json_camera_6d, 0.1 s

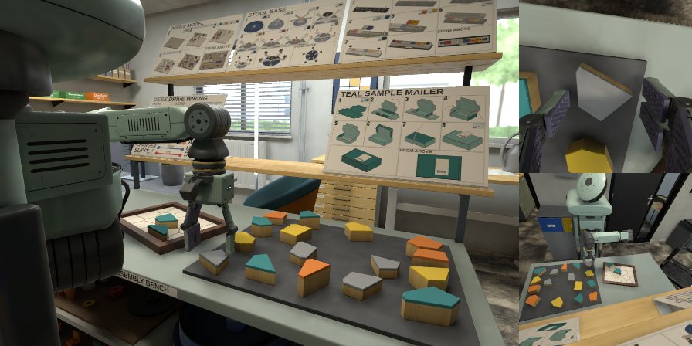R -99 144 599, -1 98 18, -94 -7 34, 72. Base. Camera 310, 1 -98 -18
{"arm": {"position": [-0.099, 0.144, 0.599], "rotation": [-0.343, 0.163, -0.925, -0.939, -0.070, 0.336], "gripper": 0.072}, "base": [0.000, 0.000, 0.000]}

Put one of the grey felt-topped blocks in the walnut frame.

{"arm": {"position": [-0.099, 0.154, 0.600], "rotation": [-0.343, 0.163, -0.925, -0.939, -0.071, 0.336], "gripper": 0.072}, "base": [0.000, 0.000, 0.000]}
